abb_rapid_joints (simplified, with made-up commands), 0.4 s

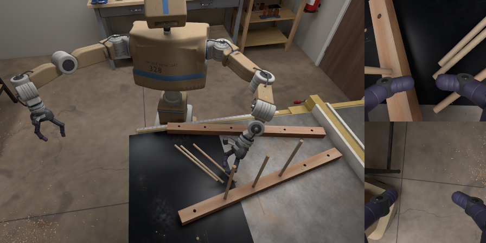R joints 94 37 5 2 -85 -80 121, 525 -480 145, 24 17 -96, 32 -94 -9, 65, tips 0 -41 146, 0 41 147. L joints 85 44 -74 60 -64 10 111, 592 321 91, 44 -44 -79, -90 -20 -39, 23, tips 0 20 130, 0 -20 130. Torso joints 492. Base. Camera 1113 210 987, -66 -9 -75, -11 99 -2
T_ROB_R: MoveAbsJ [94.4,36.6,4.6,2.2,-84.9,-80.1,120.6], v10, fine, tool0;
T_ROB_R: g_MoveTo 65.5;
T_ROB_R: Set_thumb [0.0,-41.5,145.6];
T_ROB_R: Set_index [0.0,40.6,146.7];
T_ROB_L: MoveAbsJ [84.6,44.4,-74.0,59.8,-64.0,9.6,111.0], v10, fine, tool0;
T_ROB_L: g_MoveTo 22.9;
T_ROB_L: Set_thumb [0.0,19.8,129.9];
T_ROB_L: Set_index [0.0,-19.8,130.2];
Set_torso [492.3];
Set_base [0.0,0.0,0.0];

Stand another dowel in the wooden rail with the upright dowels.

T_ROB_R: MoveAbsJ [94.6,36.6,4.6,2.0,-85.0,-80.2,120.6], v10, fine, tool0;
T_ROB_R: g_MoveTo 65.8;
T_ROB_R: Set_thumb [0.0,-41.6,145.6];
T_ROB_R: Set_index [0.0,40.9,146.7];
T_ROB_L: MoveAbsJ [98.9,23.7,-107.1,35.0,-71.5,26.1,92.0], v400, fine, tool0;
T_ROB_L: g_MoveTo 22.8;
T_ROB_L: Set_thumb [0.0,20.2,129.9];
T_ROB_L: Set_index [0.0,-19.6,130.1];
